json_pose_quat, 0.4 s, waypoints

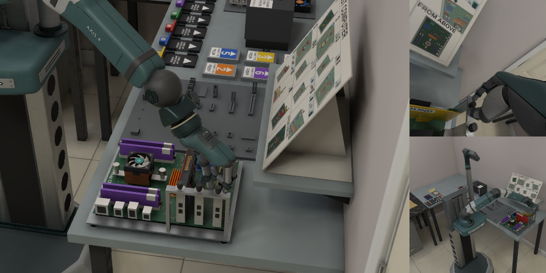R 374 685 151, 4 8 -100, 43 90 9, 8, tips 13 29 124, 19 60 126, 6 44 69. Base. Camera 1377 802 1040, -79 -12 -60, -16 99 2
{"arm": {"position": [0.374, 0.685, 0.151], "rotation": [0.010, 0.222, 0.974, 0.042], "gripper": 0.008, "thumb": [0.013, 0.029, 0.124], "index": [0.019, 0.060, 0.126], "middle": [0.006, 0.044, 0.069]}, "base": [0.000, 0.000, 0.000]}

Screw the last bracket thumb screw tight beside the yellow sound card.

{"arm": {"gripper": 0.000, "thumb": [0.009, 0.042, 0.124], "index": [0.024, 0.049, 0.124]}}
